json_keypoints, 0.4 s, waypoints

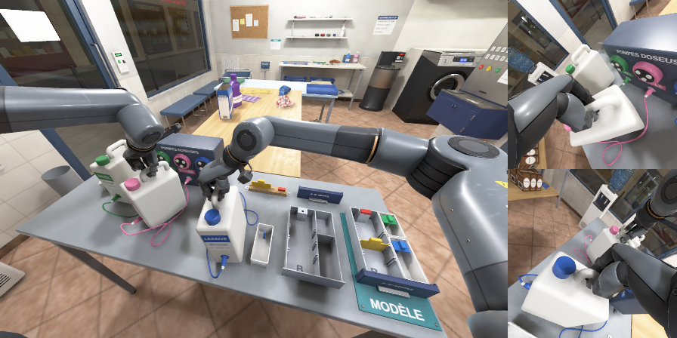R 457 124 1109, 0 -1 -100, 9 100 -1, 0, tips 17 43 121, 24 52 123, 6 46 121, -14 43 57. L 555 365 1112, -1 0 -100, -45 -89 1, 0, tips 15 -40 121, 24 -50 123, 6 -47 123, -14 -43 56. Base. Camera 139 5 1481, 77 3 -64, 4 -100 0
{"right": {"points": [457.0, 125.2, 1229.0, 455.8, 113.7, 1109.2, 457.6, 133.7, 1108.9], "thumb": [16.6, 42.8, 121.1], "index": [23.9, 51.8, 123.3], "middle": [5.6, 46.1, 121.1], "ring": [-13.5, 42.8, 56.8]}, "left": {"points": [556.5, 365.3, 1231.6, 551.0, 356.0, 1111.7, 560.0, 373.9, 1111.6], "thumb": [15.3, -40.1, 120.6], "index": [23.8, -50.4, 122.6], "middle": [5.6, -47.3, 122.7], "ring": [-13.6, -43.1, 56.1]}, "base": [0.0, 0.0, 0.000]}

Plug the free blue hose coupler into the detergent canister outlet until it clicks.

{"right": {"points": [456.1, 125.5, 1242.3, 455.4, 114.8, 1122.4, 457.2, 134.7, 1122.3], "thumb": [24.2, 81.4, 96.3], "index": [21.9, 26.7, 109.3], "middle": [5.6, 32.8, 112.1], "ring": [-13.4, 42.5, 56.8]}, "left": {"points": [554.3, 363.8, 1248.6, 549.9, 354.7, 1128.6, 558.8, 372.6, 1128.6], "thumb": [23.4, -79.1, 96.6], "index": [21.8, -29.5, 111.7], "middle": [5.6, -27.5, 108.8], "ring": [-13.5, -43.1, 56.0]}, "base": [0.2, 0.0, 0.000]}
